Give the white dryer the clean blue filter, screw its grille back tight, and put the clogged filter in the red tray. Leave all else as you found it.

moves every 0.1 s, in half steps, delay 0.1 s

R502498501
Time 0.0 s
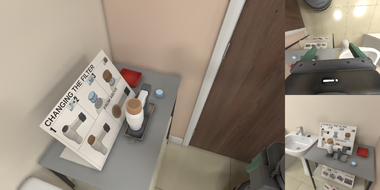C548 R551594268500600500472500404110e640560270

B503499500
B510496500
B521491500
B532487500
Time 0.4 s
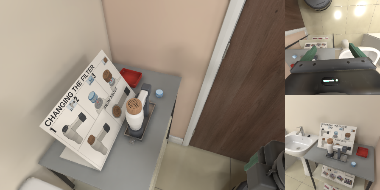C548 R547593269500600500472500404110e636560272

B542483500
B549480499
B555478499
B559476500
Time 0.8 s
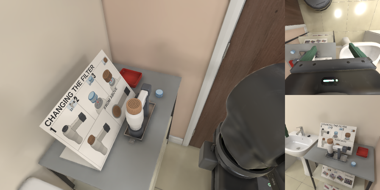C548 R528594280500600500472500404110e616560282

B562475500
B562475499
B561475499
B558476500
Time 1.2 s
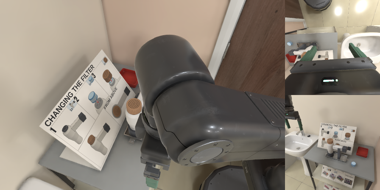C548 R502594293500600500472500404110e591560296

B553478500
R504498500 B546482500
B538485500
B528489500
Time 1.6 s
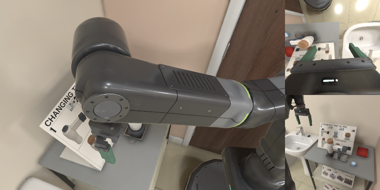C548 R483594303500600500472500404110e572560306

B518492499
hold
hold
hold
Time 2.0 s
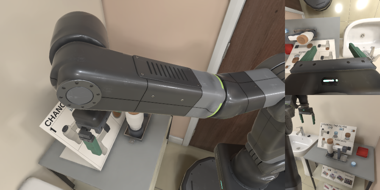C548 R479594306500600500471500404110e568559308

hold
hold
hold
hold
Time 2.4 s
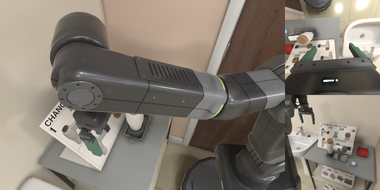C548 R479594306500600500471500404110e568560308

R506500511500514500466
R509504524500532500500
R510506540500556500500
R514510551500580500500
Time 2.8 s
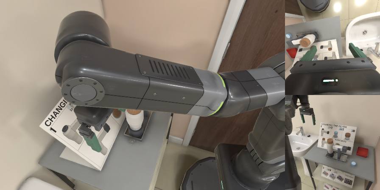C548 R480595310500600500450500413110e569559310

R515514562500594500500
R518516570500598500500
R519518573500598500500
R518520570502600501500
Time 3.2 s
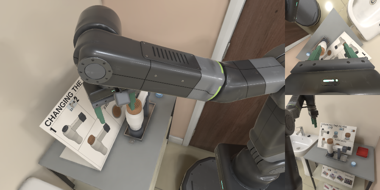C548 R483598324501600499406500466076e573557315

R518524570502600501500
R516526569502600501500
R519528568500600500500
R518534566500600500500
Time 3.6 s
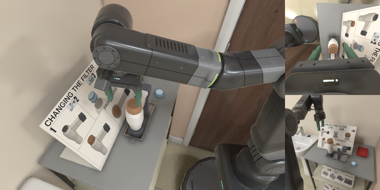C548 R486604339500600500408501539076e576556320

R517538563500600500500
R514542560502600501500
R514546551502596501500
R511548538500590500500
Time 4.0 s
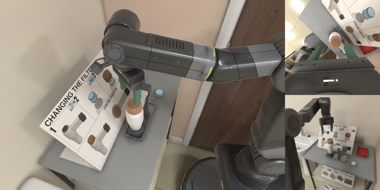C548 R489614352500600500458500591076e577555323

R508544521500568500500
R506540511502544501500
R503532504502522501500
R503524499
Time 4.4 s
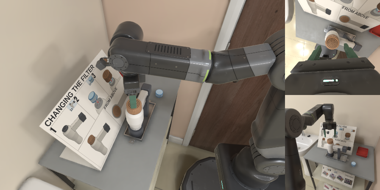C548 R489623355500600500493500600076e576556324

R503514499
R503504499
hold
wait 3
R503496499
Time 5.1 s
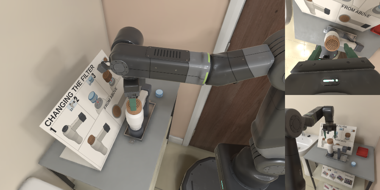C548 R489625355500600500493500600076e576556324

hold
hold
hold
R505512498500502500500
R506526496500504500500
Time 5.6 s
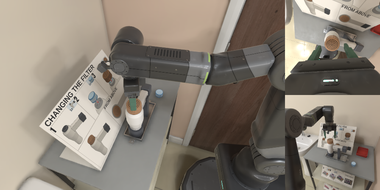C548 R490625355500600500494500600076e577556324

R504536495500504500500
R504538497
R503530499
R502518501
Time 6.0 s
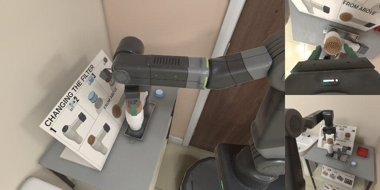C548 R490633354500600500495500600076e576556324

R502508501
R503502499
hold
R503498499500500500468
hold
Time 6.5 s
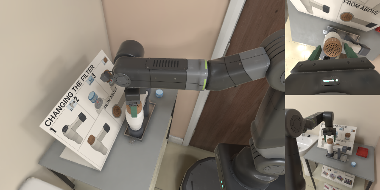C548 R490634354500600500495500600076e575556324

hold
hold
hold
hold
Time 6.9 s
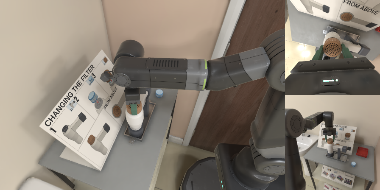C548 R490634355500600500496500600057e575556324

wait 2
R503498499500474500500
R503498499500446500500
R501498498500418500500
R501498498500396500500
